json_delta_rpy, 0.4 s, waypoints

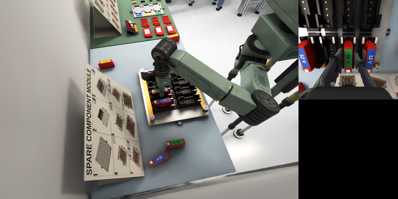R 685 57 953, 0 0 -100, 0 100 0, 29. Base. Camera 805 451 1596, -8 -48 -87, -98 19 -2

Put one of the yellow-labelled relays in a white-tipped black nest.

{"arm": {"position": {"x": -25.7, "y": -57.6, "z": 43.5}, "rotation": {"roll": -0.1, "pitch": 0.3, "yaw": 0.3}, "grip": 0.27}}
